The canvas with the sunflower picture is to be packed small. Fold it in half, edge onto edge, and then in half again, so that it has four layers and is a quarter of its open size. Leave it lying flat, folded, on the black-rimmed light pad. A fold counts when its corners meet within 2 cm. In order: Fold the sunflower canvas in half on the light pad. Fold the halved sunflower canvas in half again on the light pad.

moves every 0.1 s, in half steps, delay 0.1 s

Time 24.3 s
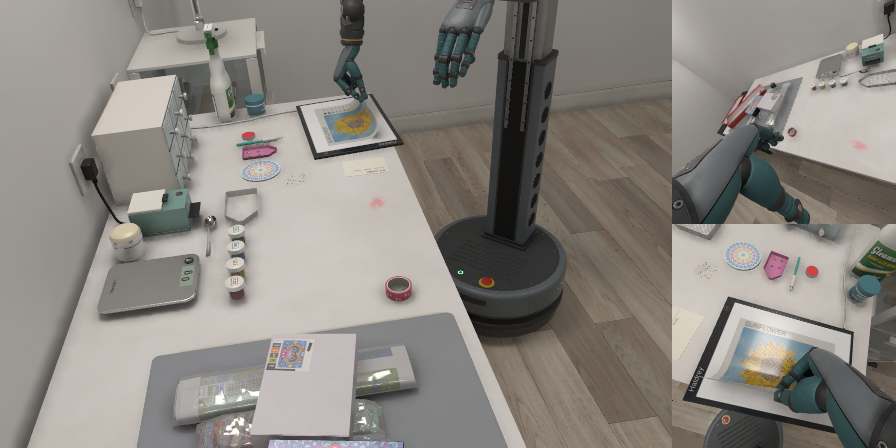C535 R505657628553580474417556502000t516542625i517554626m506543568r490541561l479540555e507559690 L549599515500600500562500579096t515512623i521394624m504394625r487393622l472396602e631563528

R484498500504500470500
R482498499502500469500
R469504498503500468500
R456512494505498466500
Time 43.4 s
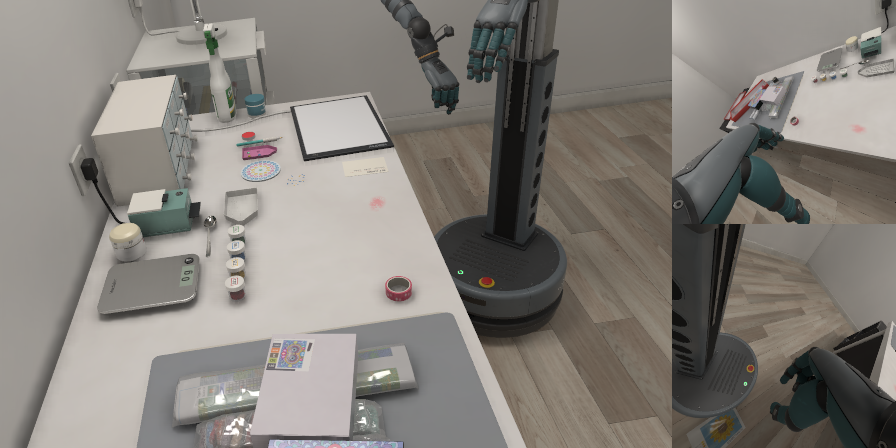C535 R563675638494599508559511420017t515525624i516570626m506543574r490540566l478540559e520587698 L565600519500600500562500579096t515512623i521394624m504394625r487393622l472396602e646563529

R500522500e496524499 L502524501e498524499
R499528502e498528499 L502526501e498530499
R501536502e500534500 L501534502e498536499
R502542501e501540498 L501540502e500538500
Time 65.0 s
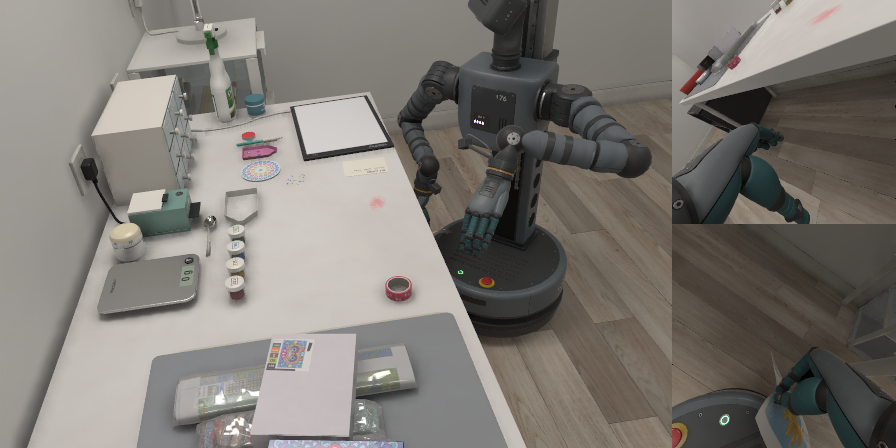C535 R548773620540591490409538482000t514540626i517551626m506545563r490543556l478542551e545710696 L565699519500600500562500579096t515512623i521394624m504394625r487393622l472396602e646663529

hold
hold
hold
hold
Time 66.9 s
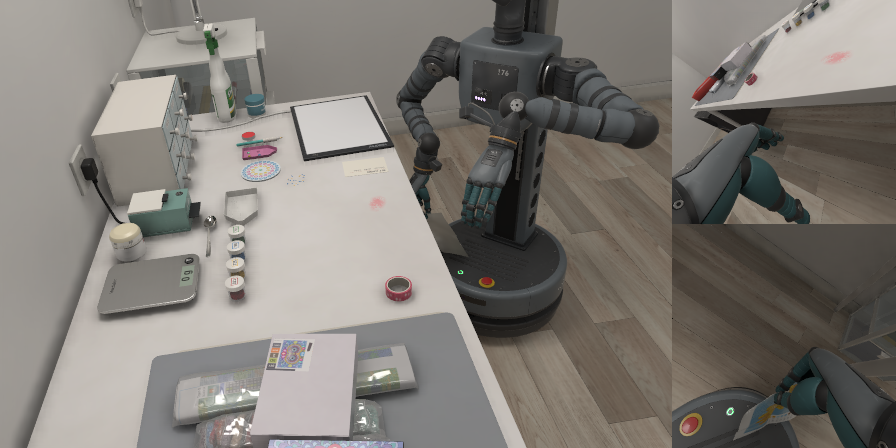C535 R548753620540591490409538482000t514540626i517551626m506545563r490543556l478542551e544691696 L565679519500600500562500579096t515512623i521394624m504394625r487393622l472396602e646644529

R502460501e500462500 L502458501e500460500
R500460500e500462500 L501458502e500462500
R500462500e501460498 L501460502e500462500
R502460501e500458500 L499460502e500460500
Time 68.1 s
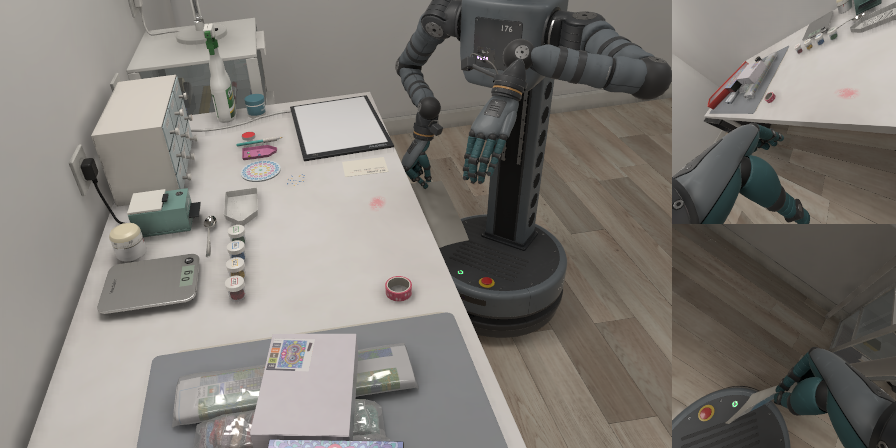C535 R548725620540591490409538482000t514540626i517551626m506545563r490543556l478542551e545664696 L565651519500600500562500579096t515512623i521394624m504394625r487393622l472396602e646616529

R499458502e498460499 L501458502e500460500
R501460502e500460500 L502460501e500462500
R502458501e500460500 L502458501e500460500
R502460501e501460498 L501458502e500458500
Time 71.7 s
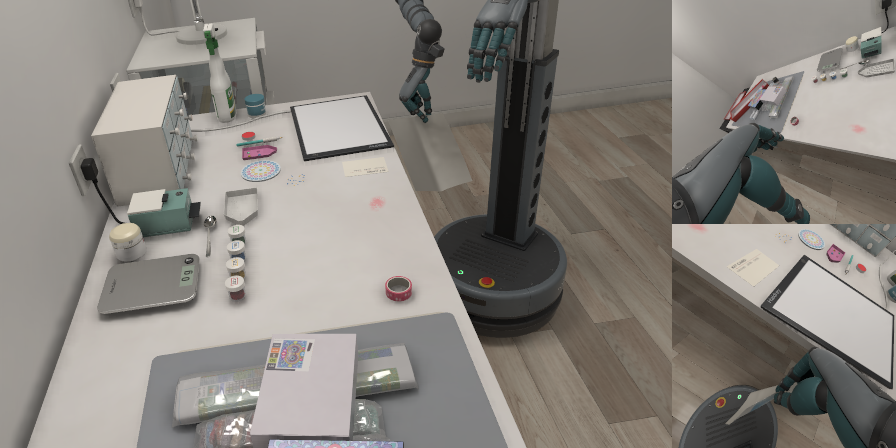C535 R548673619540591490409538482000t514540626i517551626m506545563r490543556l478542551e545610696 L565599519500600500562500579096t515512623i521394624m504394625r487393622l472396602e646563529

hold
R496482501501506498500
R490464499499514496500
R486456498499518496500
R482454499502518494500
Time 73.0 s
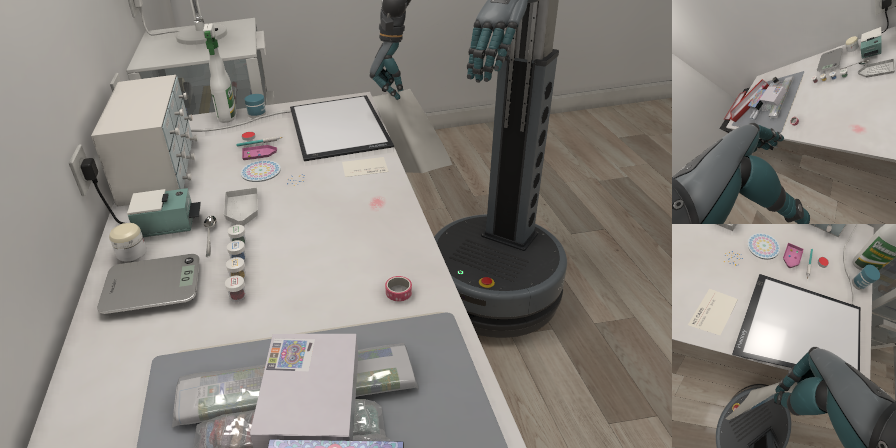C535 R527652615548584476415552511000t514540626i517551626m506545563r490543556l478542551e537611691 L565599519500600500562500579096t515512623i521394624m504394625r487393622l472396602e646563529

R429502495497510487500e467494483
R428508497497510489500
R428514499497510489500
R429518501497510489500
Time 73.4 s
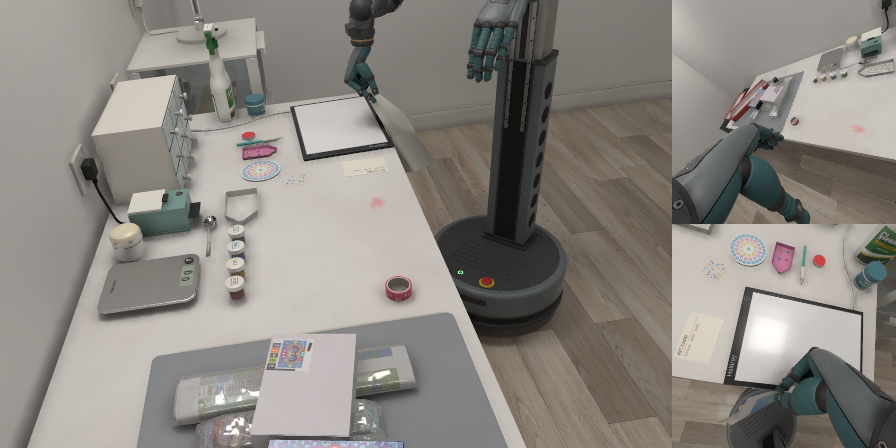C535 R512653613554579470422560517000t514540626i517551626m506545563r490543556l478542551e531610687 L565599519500600500562500579096t515512623i521394624m504394625r487393622l472396602e646563529

R430518505496514491500
R431516510498518493500
R432516514499520496500
R435516517499522496500
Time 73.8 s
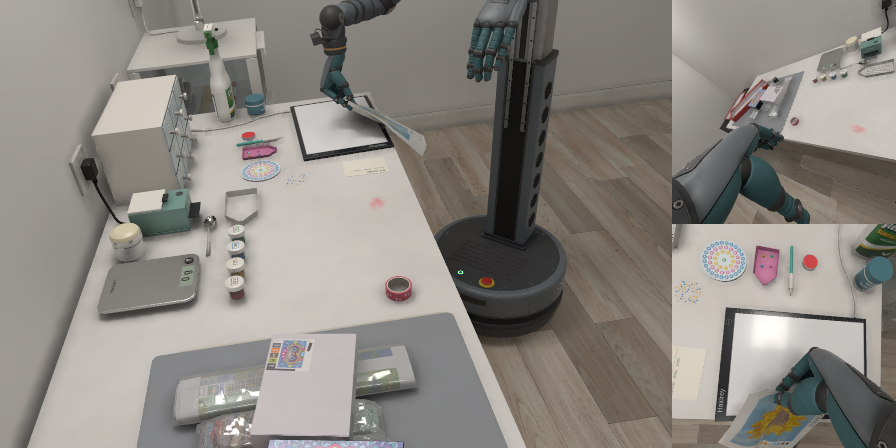C535 R495657614556573462429567524000t513539626i517551626m506545563r490543556l478542551e526610682 L565599519500600500562500579096t515512623i521394624m504394625r487393622l472396602e646563529

R439512527499524498500
R443510534500526500500
R451510542500528500500
R457508548499528502500
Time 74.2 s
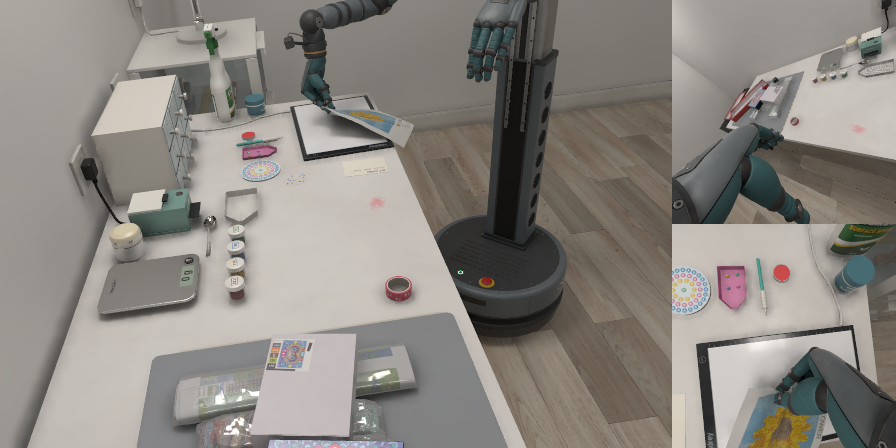C535 R481660620550572452436568536000t513539626i517551626m506545563r490543556l478542551e524609680 L564599519500600500562500579096t515512623i521394624m504394625r487393622l472396602e646563529

R465508552499528502500
R470506554502528501500
R479506554502524501500
R483506553501520502500
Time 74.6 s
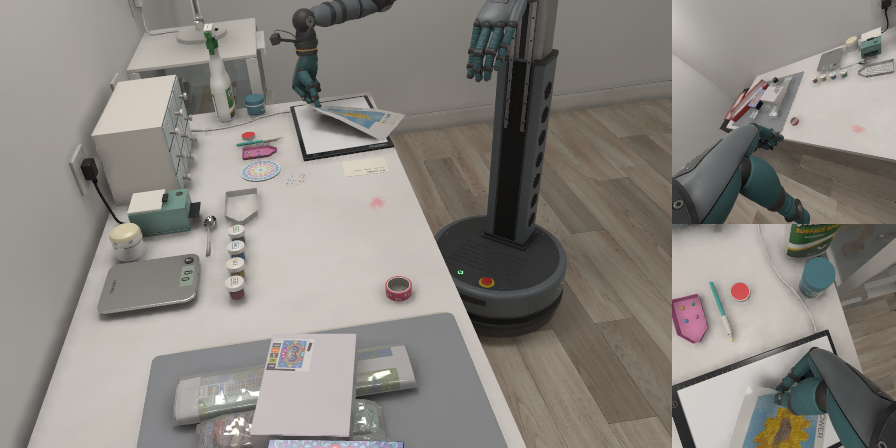C535 R473662631539572442445568549000t513539626i517551625m506545563r490543556l478542551e525608683 L564599519500600500562500579096t515512623i521394624m504394625r487393622l472396602e646563529

R488506551501520502500
R493506548502518501500
R496506545502516501500
R498506539501514502500
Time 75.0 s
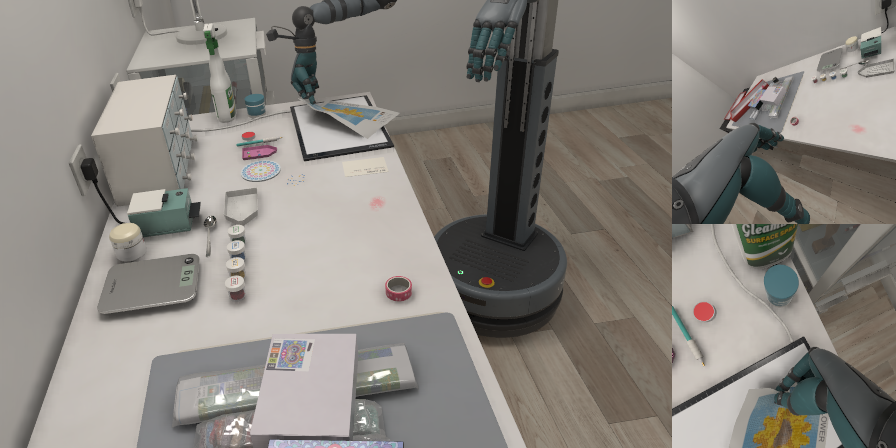C535 R469664642530573438453568556000t513540625i517551625m506545563r490543556l478542551e528607687 L564599519500600500562500579096t515512623i521394624m504394625r487393622l472396602e646563529

R500502523501508502500
hold
R502498501
hold
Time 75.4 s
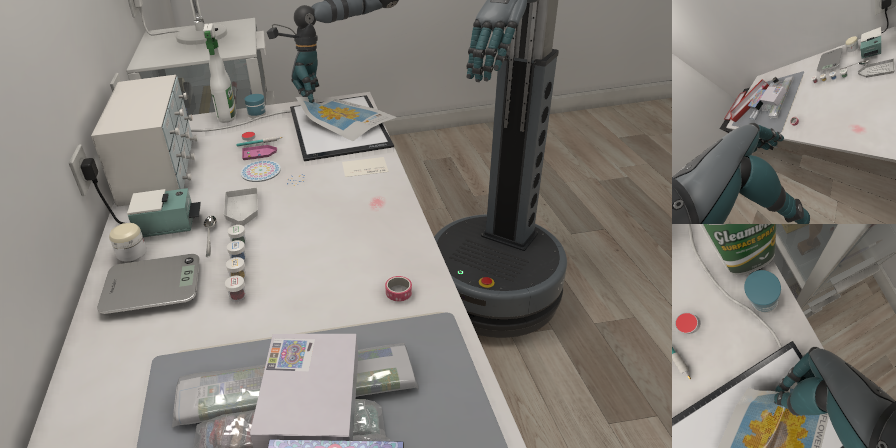C535 R468664646526573437455567559000t513539625i517551625m506545563r490543556l478542551e530607689 L564599519500600500562500579096t515512623i521394624m504394625r487393622l472396602e646563529

hold
hold
R504498499
R504496499
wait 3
R504510499509496507500
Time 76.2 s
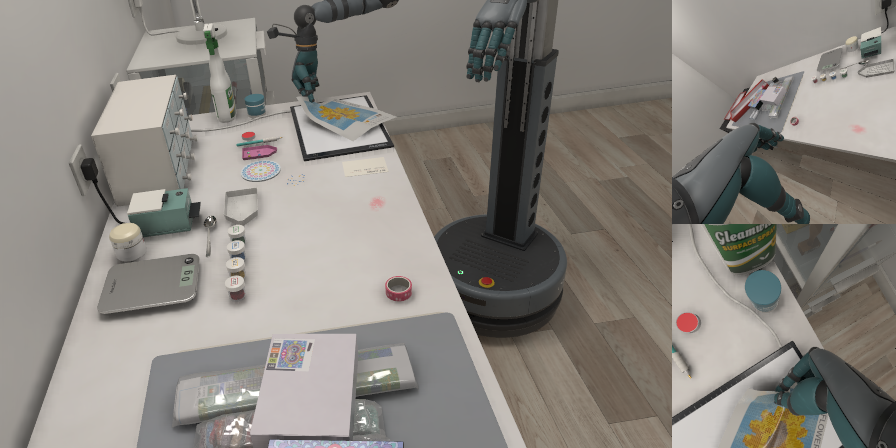C535 R468664646526573437455567559000t513540625i517551625m506545563r490543556l478542551e530607690 L564599519500600500562500579096t515512623i521394624m504394625r487393622l472396602e646563529

R504522499519494514500
R504520499524496519500
R505510497527498522500
R505506495529500523500
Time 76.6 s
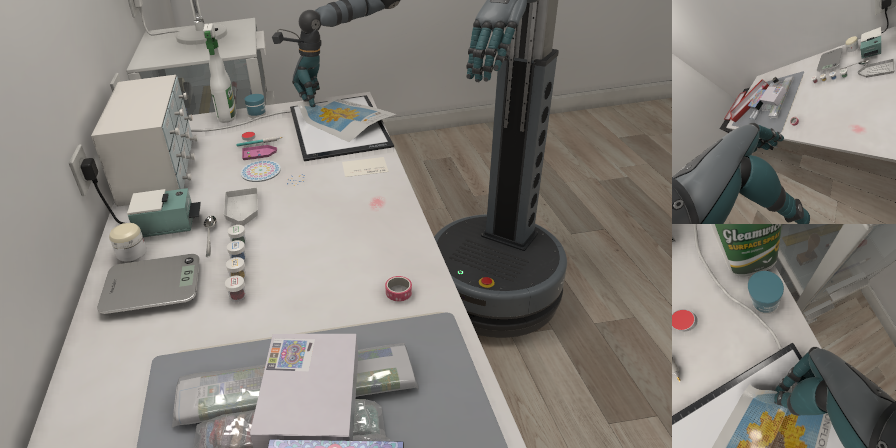C535 R469668646521582447447555565000t513539625i517551625m506545563r490543556l478542551e531608690 L564599519500600500562500579096t515512623i521394624m504394625r487393622l472396602e646563529

R505506495527500522500
R505504497524500519500t503512496i501491496m500499503r500499502l500499501e497502495
R504502499522500517500t503503498i500500499m500499506r500499504l500499503 L502500501
R502502501522500519500t502497499i499505500m500498508r500497507l501498507
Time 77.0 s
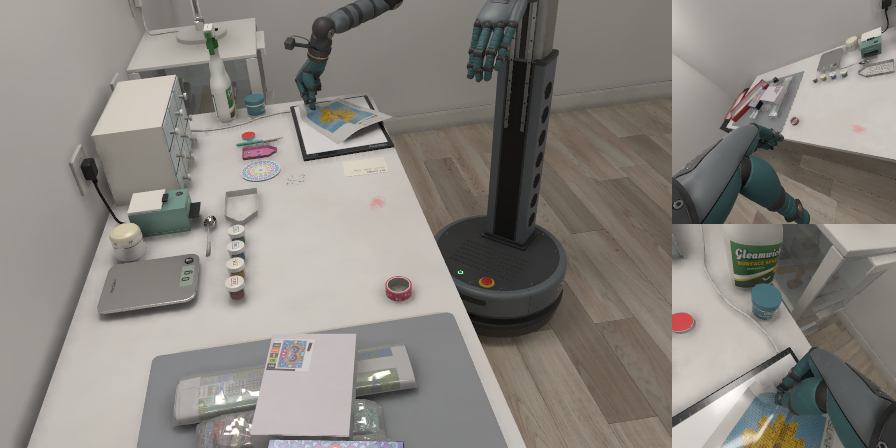C535 R469669646506593465440532573000t513540625i517552626m506545563r490543556l478542551e531608689 L565599519500600500562500579096t515512623i521394624m504394625r487393622l472396602e646563529

R502500499520500518500t502495499i499505499m500499508r500498508l501499504
R504500499520500516500t501495500i499505500m500500506
R502498501520500516500t501497500m500500502r500500502l500500502
R499498502515500513500t500494500i499506500m500501501r500500501
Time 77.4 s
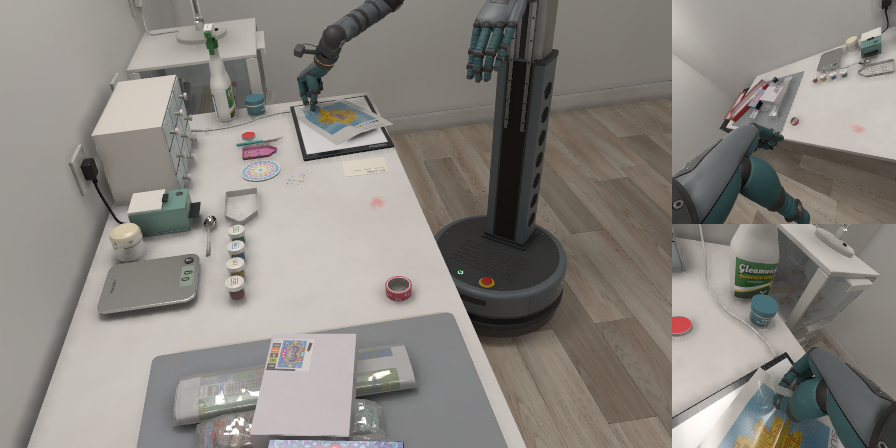C535 R468670646494598481437511577000t515536624i516557625m506543573r490540565l479540556e532610687 L564599519500600500562500579096t515512623i521394624m504394625r487393622l472396602e646563529

R499500504510500509500t500490500i499510500
R499500504507500506500l500500501
R498498506507500506500t500495500
R498498506509500507500
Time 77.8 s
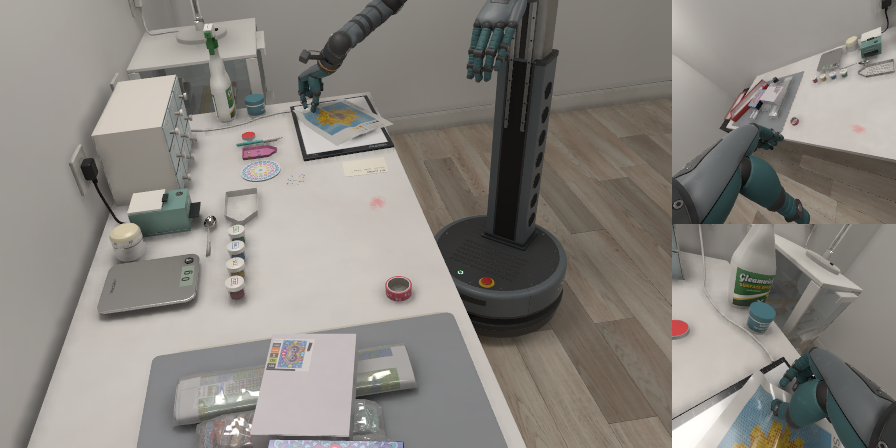C535 R468670647486598489436499577013t515527624i515566625m507544574r490540566l478540558e531611685 L564599519500600500562500579096t515512623i521394624m504394625r487393622l472396602e646563529

R501498504507500506500t500499500i500501500l501499501
R501492502503500503500t500497500i500502500
R501484502502500501500
R501470502t500495500i500504500
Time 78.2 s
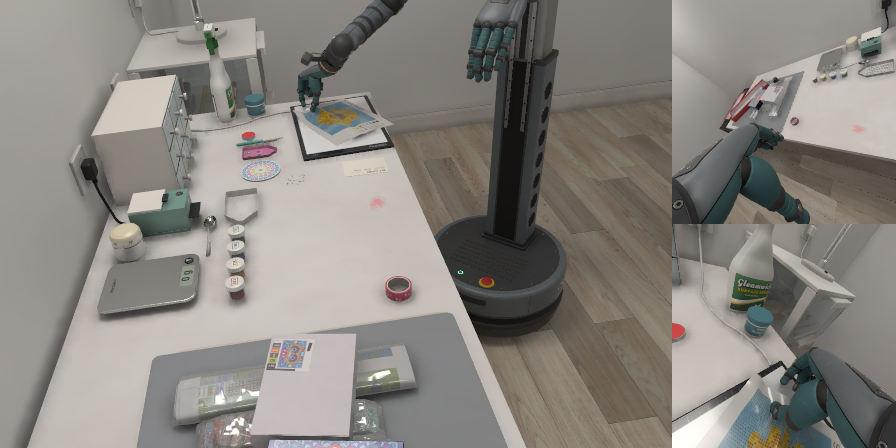C535 R467669648482598494437493577016t515525624i515569625m507544574r490540566l479539560e531611685 L564599519500600500562500579096t515512623i521394624m504394625r487393622l472396602e646563529

R504462501500498500500t500498500i500502500
R510474494502484501500t500493500i500507500e493482519
R515490490504470499500t500489500i500511500
R520496489504464499500t500489500i500512500
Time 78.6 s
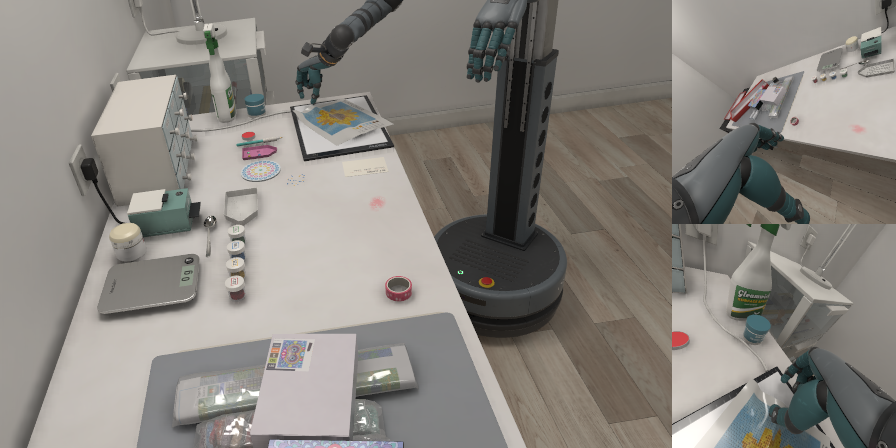C535 R468663647482598494433492574022t515521624i515573625m507544574r490540566l479539560e530609688 L565599519500600500562500579096t515512623i521394624m504394625r487393622l472396602e646563529

R520498489502464499500
R518498488502464499500i500503500
R518498488504462499500
R520498489505462497500
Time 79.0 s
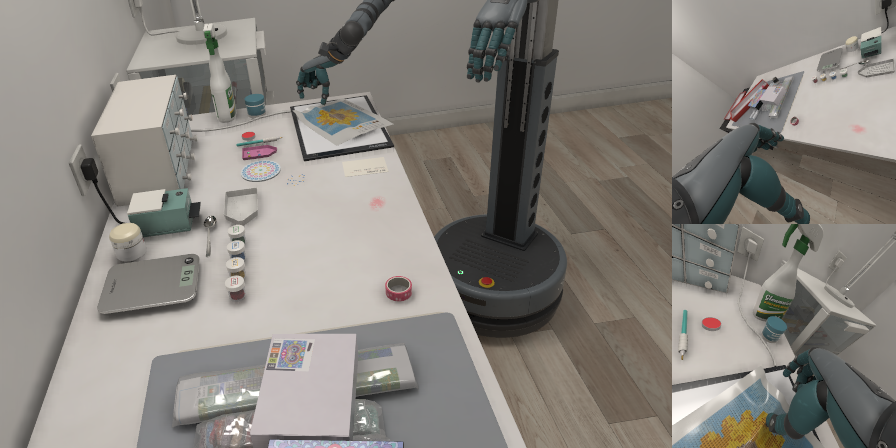C535 R471663645485599493415491552039t515510624i515584626m507544574r490540566l479539560e531604694 L565599519500600500562500579096t515512623i521394624m504394625r487393622l472396602e646563529

R520498489505464497500e490466522
R520496489502464499500e488464520
R520496489502464499500e491466518
R518498488504464499500e489466516
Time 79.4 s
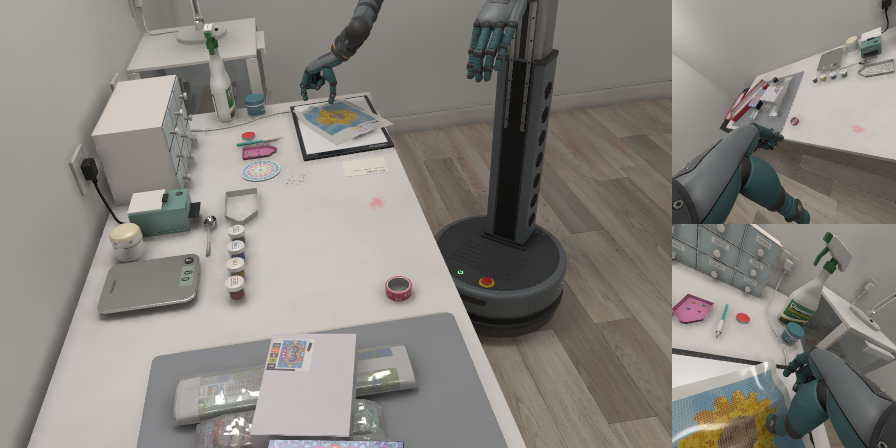C535 R476662642489599492404491525039t515510624i515584626m507544574r490540566l479539560e529596700 L564599519500600500562500579096t515512623i521394624m504394625r487393622l472396602e646563529

R518498486504462499500
R520498489504462499500
R520498489504464499500
R520498489502464499500
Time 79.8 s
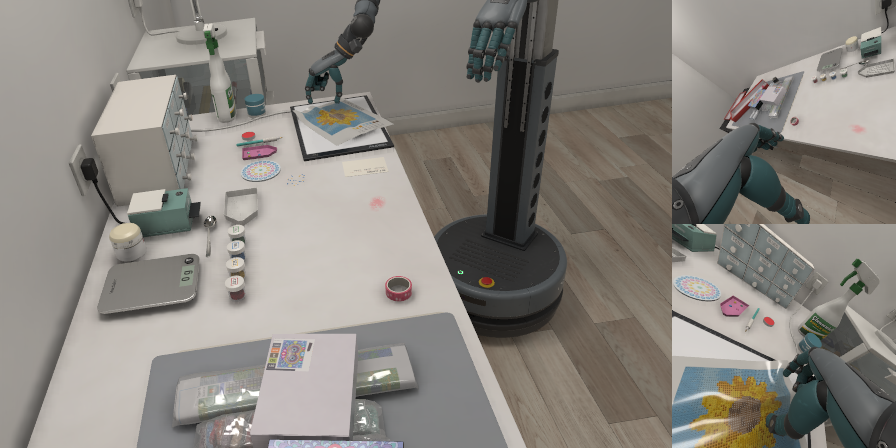C535 R479662639492599493400491496039t515510624i515584626m507544574r490540566l479539560e527589703 L564599519500600500562500579096t515512623i521394624m504394625r487393622l472396602e646563529

R520496489502464499500
R518496488505464497500
R518498486505464497500e474464495
R520498489504464499500e477466494
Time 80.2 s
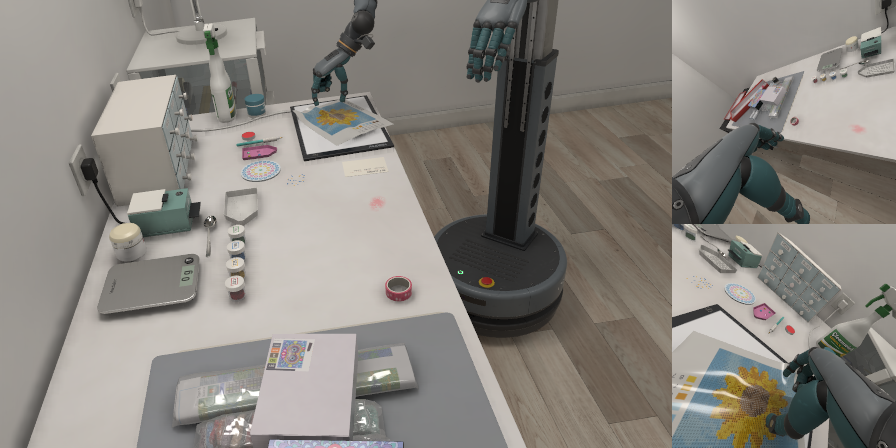C535 R484662637495600494405493469039t515510624i515584626m507544574r490540566l479539560e524581704 L565599519500600500562500579096t515512623i521394624m504394625r487393622l472396602e646563529

R520498489504464499500e487474501
R520498487502464499500e498490501
R520496489502464499500e499492502
R520496489504462499500e493490496
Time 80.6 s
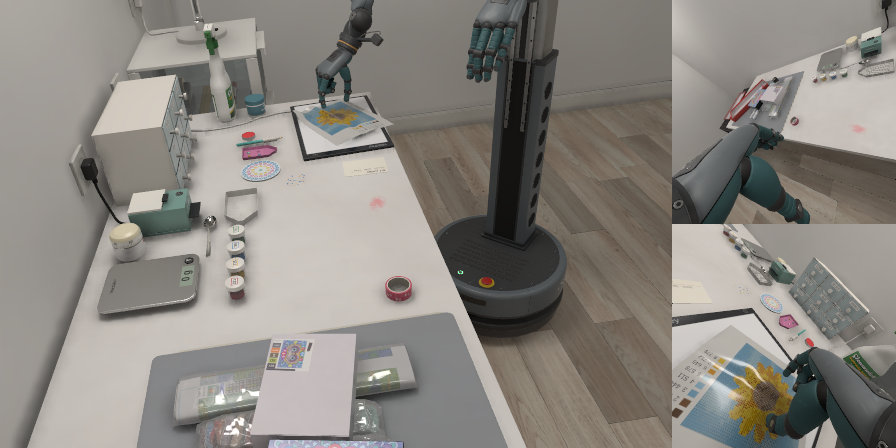C535 R488662634497600496418496443039t515510624i515584626m507544574r490540566l479539560e521576704 L564599519500600500562500579096t515512623i521394624m504394625r487393622l472396602e646563529

R518498488504466499500e489488495
R510498493502480499500e493494496
Re496496499
hold
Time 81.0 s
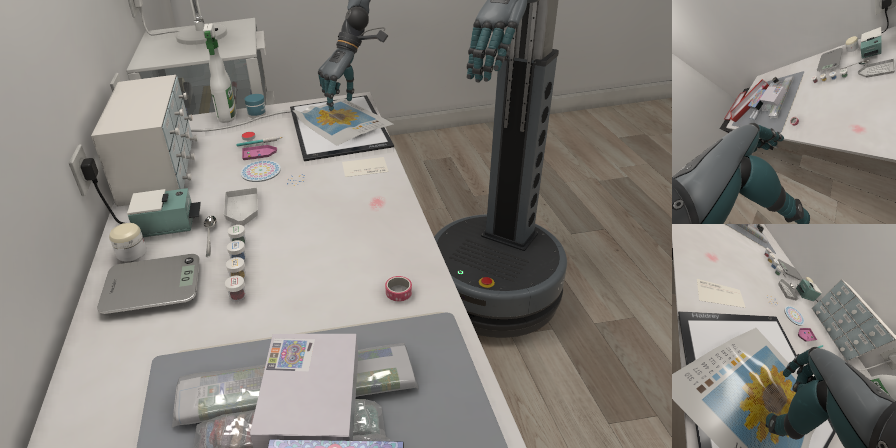C535 R491661632499600499433498426039t515510624i515584626m507544574r490540566l479539560e520574703 L564599519500600500562500579096t515512623i521394624m504394625r487393622l472396602e646563529

hold
R494510490500506500500e482506483
R485522479500510500500
R480522476499512502500
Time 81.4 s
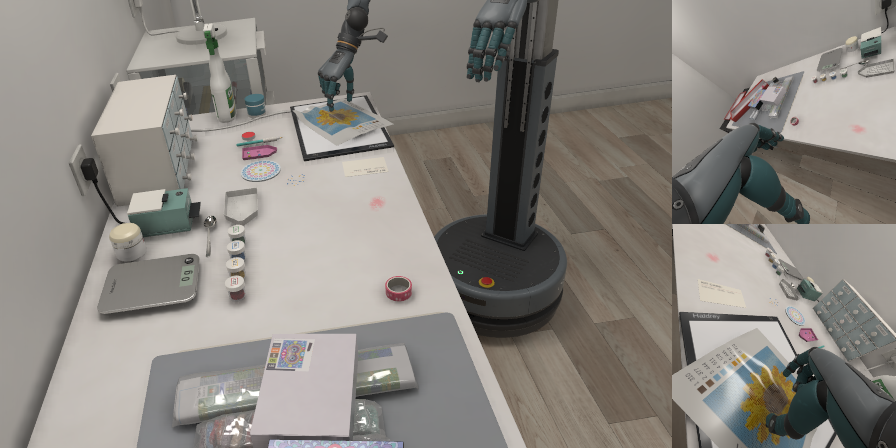C535 R491663631499600499432499427039t515510624i515584626m507544574r490540566l479539560e519575702 L565599519500600500562500579096t515512623i521394624m504394625r487393622l472396602e646563529

R486524484
R496526493
R501522498500500500500
R502518499500502500500
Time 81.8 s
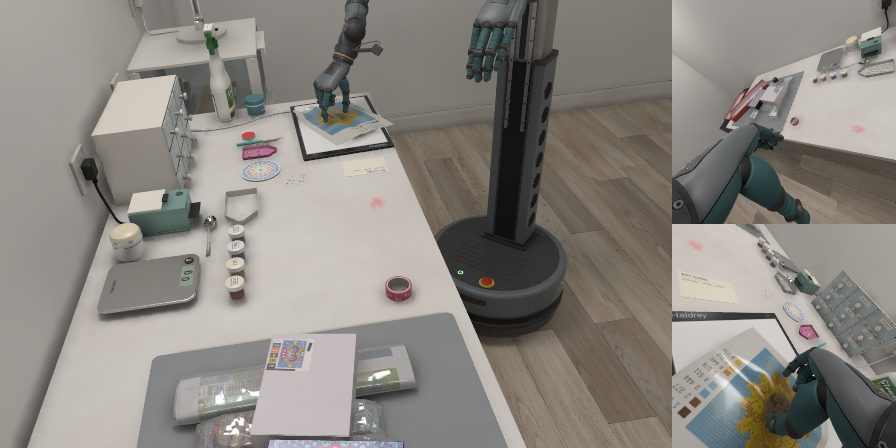C535 R487668627499600499428498430039t515510624i515584626m507544574r490540566l479539560e518583699 L564599519500600500562500579096t515512623i521394624m504394625r487393622l472396602e646563529

R507510498500508500500
R513502497500514500500
R521502500500518500500t502500500
R523500500499524502500
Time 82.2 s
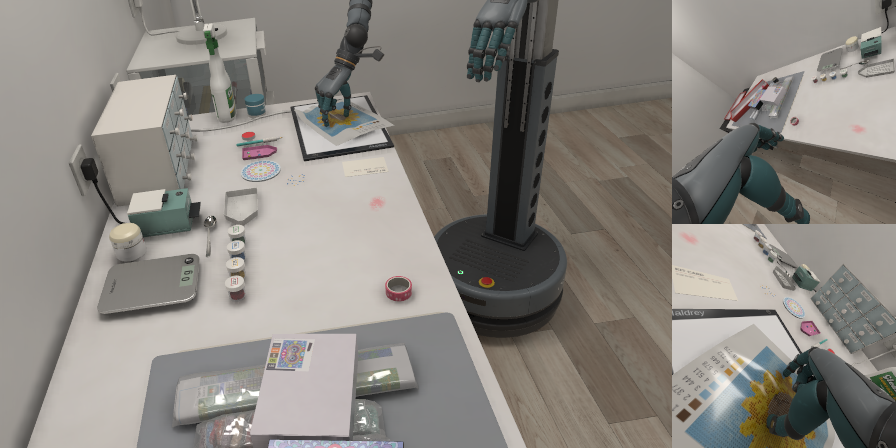C535 R488671626499600499425499434039t513510624i515584626m507544574r490540566l479539560e520587698 L565599519500600500562500579096t515512623i521394624m504394625r487393622l472396602e646563529

R525500499499528502500
R528500497498528499500t502499501
R528500497498526499500
R525502499499526502500
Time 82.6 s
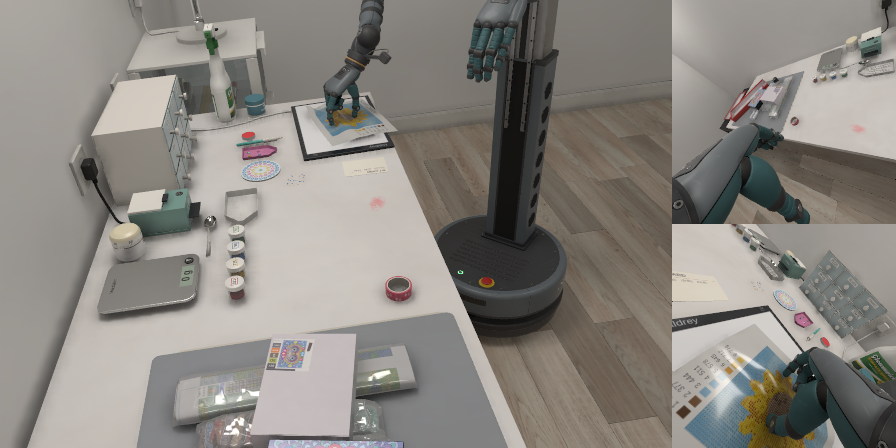C535 R493671625499600499413499450039t514510624i515584626m507544574r490540566l479539560e527595699 L565599519500600500562500579096t515512623i521394624m504394625r487393622l472396602e646563529

R521502498500524500500t502499500
R519502499500518500500t501501500i500497500
R512502501499512502500t501506500i501493500m500500498r500501498l500501498
Rt501508499i501491499m500500497r500500497l501500497
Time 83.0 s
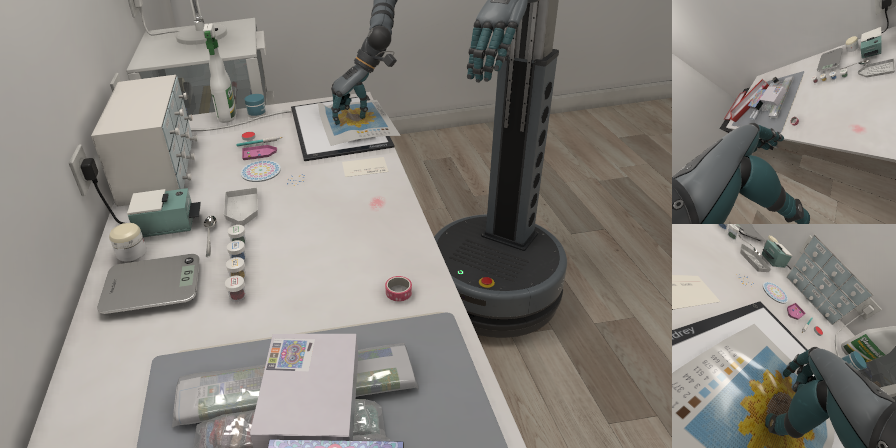C535 R497671625499600499406498465039t515510625i515584626m507544574r490540566l479539560e533602698 L565599519500600500562500579096t515512623i521394624m504394625r487393622l472396602e646563529

Rm500500497
R501502502500500500500i500496500m500500497r500500497l500500497
Rt500503500m500500497
Rl500501499
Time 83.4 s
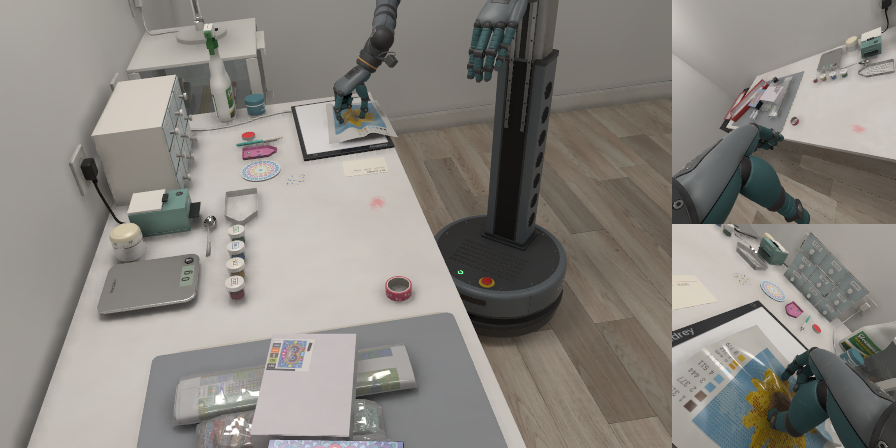C535 R497671625499600499406498467029t515516624i516576625m507544571r490540563l479539556e534603697 L565599519500600500562500579096t515512623i521394624m504394625r487393622l472396602e646563529

Rr500501500
Rm500500501l500500501
Rt500499500i499502500m500499502r500500501
R503502503t500494500i499507500m500499504r500500502l500500502
Rt500490500i499511500m500500505r500499503l501499503
Rt500490500i500510500
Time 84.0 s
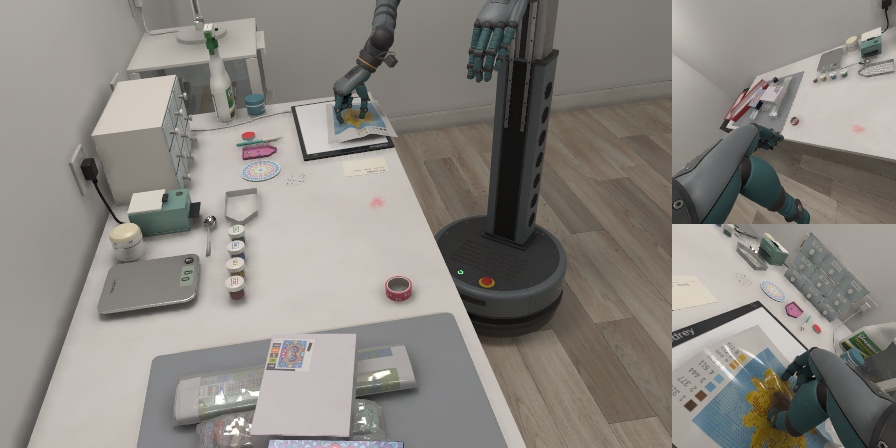C535 R497671625498600499406498467030t515516624i515578625m507543571r490540562l479540556e534603697 L565599519500600500562500579096t515512623i521394624m504394625r487393622l472396602e646563529

Rt500491500i500507500r500500502l500500502
Rt500493500i500502500
hold
Rt500495500i500501500
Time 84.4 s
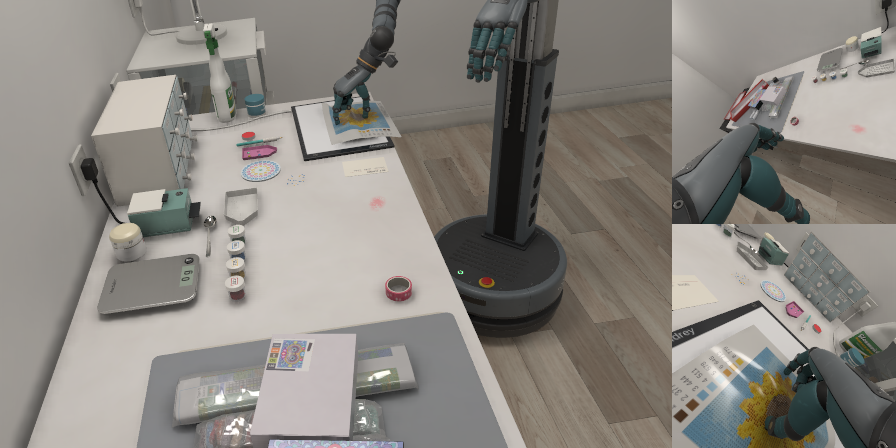C535 R498671625499600499406498467045t515506624i515588625m507544574r490540565l479539559e534603697 L565599519500600500562500579096t515512623i521394624m504394625r487393622l472396602e646563529

Rt500495500i500502500
Rt500495500i500503500
hold
Rt501498500
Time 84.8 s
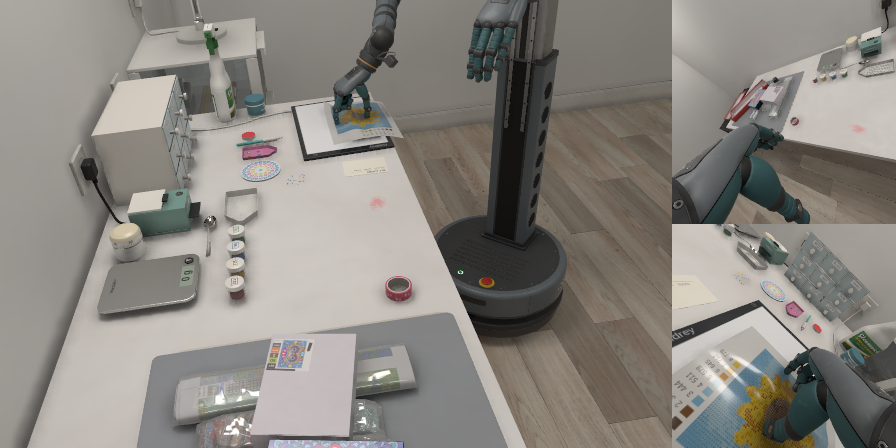C535 R498671625499600499406499467051t515501624i515590625m507544574r490540566l479539559e534603697 L565599519500600500562500579096t515512623i521394624m504394625r487393622l472396602e646563529

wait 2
Rt500501500
hold
Rt500502500
R498500501
R494500500t500502501
R492500500t500503501
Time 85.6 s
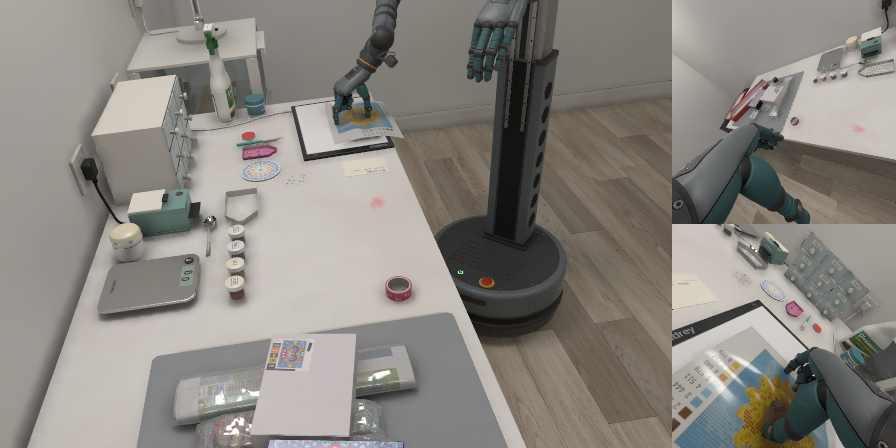C535 R498671625499600499406499467052t515500624i515591625m507544574r490540566l479539559e534603698 L565599519500600500562500579096t515512623i521394624m504394625r487393622l472396602e646563529

R494498498
R498492499t500501500
R499482502t500504500i501495500m500500499
R501470502t500508500i501490500m500500497r500500497l500500497
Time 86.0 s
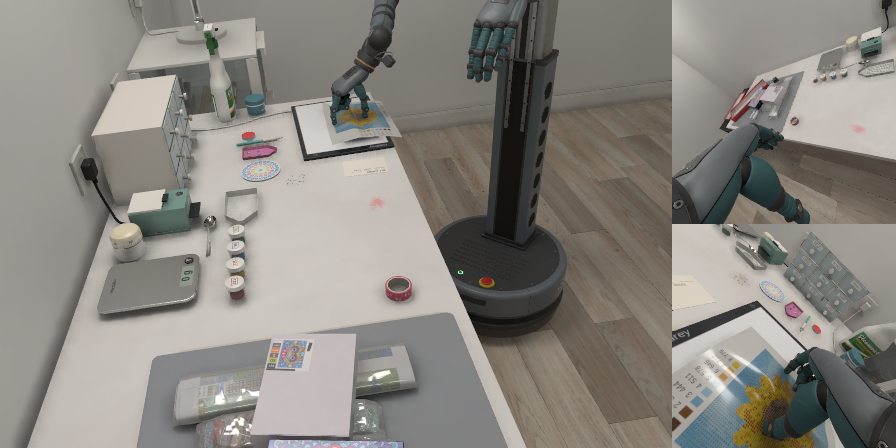C535 R496670625499600499406499467050t515502625i515591625m507544574r490540566l479539559e534603697 L565599519500600500562500579096t515512623i521394624m504394625r487393622l472396602e646563529

R513468504495502505500t500511500i501488500l501500497
R533480507486506515500t500499500i500499500m500500501r500500501l500500501
R548492513477508523500t500501500i500498500
R554494515473508524500t500505500i500494500e596508529
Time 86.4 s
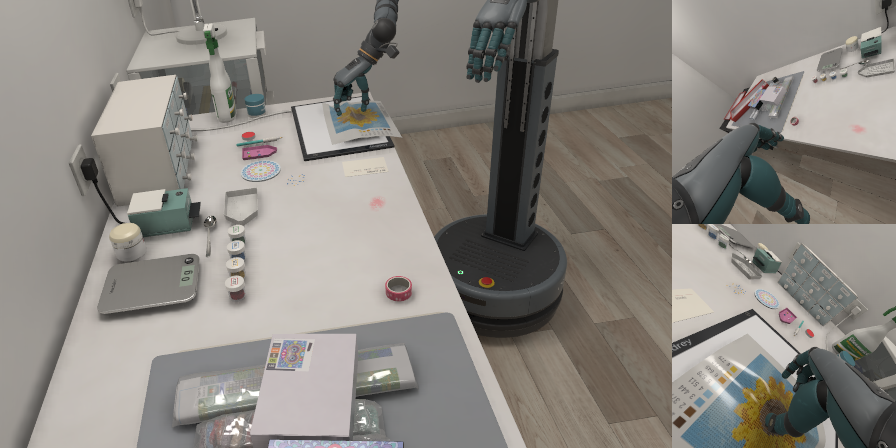C535 R499665625494600494405492469037t515510625i516580626m507544572r491540563l479539557e537601701 L564599519500600500562500579096t515512623i521394624m504394625r487393622l472396602e646563529

R554494515473510524500t500509500i500488500e604506523
R552496514475510524500t500509500i500495500e613506511
R550496514475508524500t500510500i500495500e616500501
R550496514474508526500t500502499i500496499e608496493
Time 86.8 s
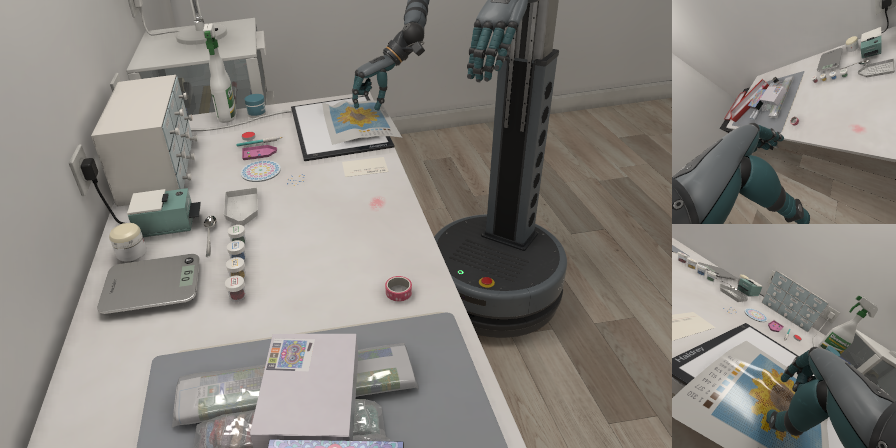C535 R510663628475594475407470480028t515515625i516573626m507544574r490540566l478539560e561602706 L565599519500600500562500579096t515512623i521394624m504394625r487393622l472396602e646563529

R552496514474510526500i500498500e588492489
R553496513475510524500t500503500
R545502510477506525500t500505500i500497500
R528512506485502525500t500501500i500499500
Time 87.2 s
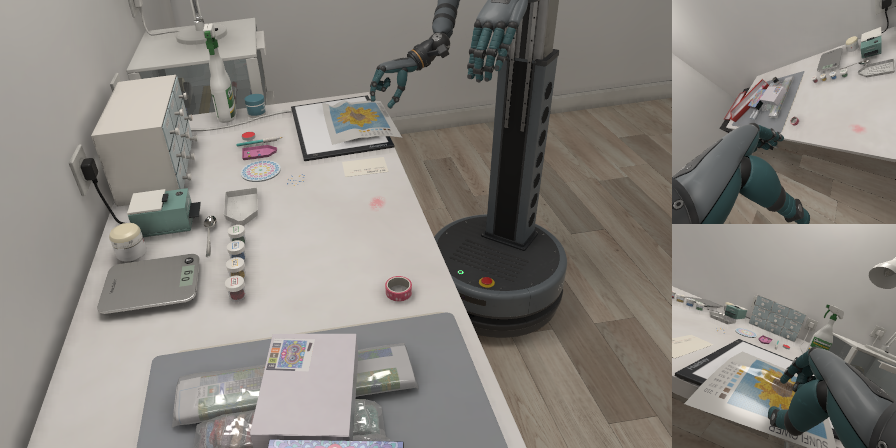C535 R520662631457581461413451494023t515519624i516571625m507544574r490540566l478539560e580601705 L565599519500600500562500579096t515512623i521394624m504394625r487393622l472396602e646563529

R514518502493500525500t500501500i500499500
R512520501495500526500t499501500i499501500
R513522504495500526500t500502500
R513524504495500526500
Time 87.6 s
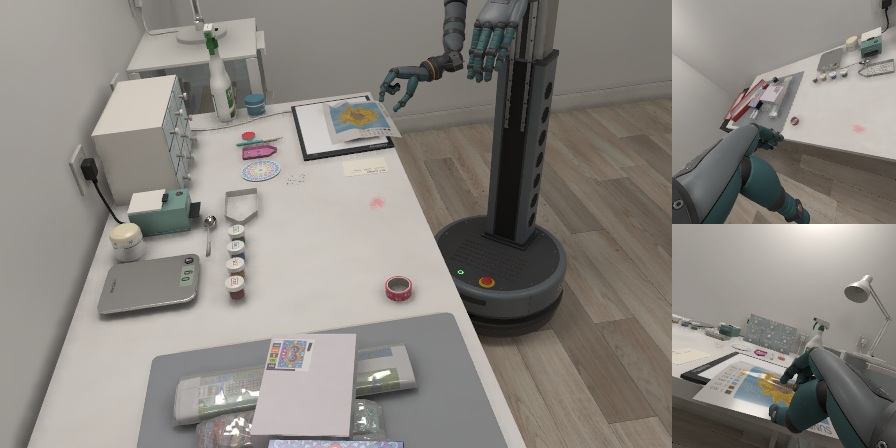C535 R525665631442568455424435500019t515522624i516569625m507544574r490540566l478539560e581605701 L565599519500600500562500579096t515512623i521394624m504394625r487393622l472396602e646563529

R512530503495500526500
R508544502496500528500e473550449
R504546501497500526500e465554440
R499528502498500516500
